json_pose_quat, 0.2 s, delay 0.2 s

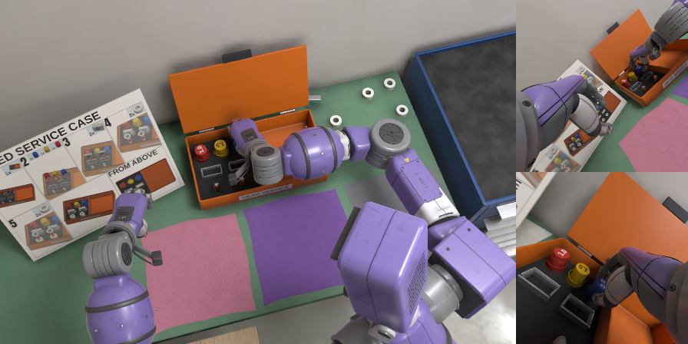R 666 -55 56, 28 -9 -96, 91 -29 30, 31, tips 15 23 124, 24 69 125, 7 70 125, -10 43 56. L 590 258 203, 13 -11 -98, -75 64 -17, 37, tips 15 -20 124, 21 -73 126, 4 -73 125, -12 -73 121. Base. Camera 114 297 1300, 33 -25 -91, -64 -77 -3
{"right": {"position": [0.666, -0.055, 0.056], "rotation": [0.121, 0.797, 0.585, 0.089], "gripper": 0.031, "thumb": [0.015, 0.023, 0.124], "index": [0.024, 0.069, 0.125], "middle": [0.007, 0.070, 0.125], "ring": [-0.010, 0.043, 0.056]}, "left": {"position": [0.590, 0.258, 0.203], "rotation": [0.036, -0.418, 0.904, -0.080], "gripper": 0.037, "thumb": [0.015, -0.020, 0.124], "index": [0.021, -0.073, 0.126], "middle": [0.004, -0.073, 0.125], "ring": [-0.012, -0.073, 0.121]}, "base": [0.000, 0.000, 0.000]}

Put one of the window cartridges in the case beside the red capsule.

{"right": {"position": [0.665, -0.056, 0.070], "middle": [0.006, 0.069, 0.125], "ring": [-0.010, 0.042, 0.056]}}
